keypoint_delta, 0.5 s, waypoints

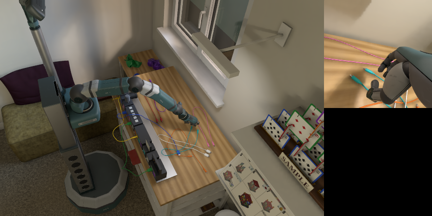R 269 1478 1150, 2 98 21, 98 2 -21, 13, tips 18 27 106, 17 67 107, 6 43 74. Base. Camera 2351, 3 75 66, 100 -4 0

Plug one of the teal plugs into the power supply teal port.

R510561514500500504509499503t500499500i500500500m500500500 B500500500
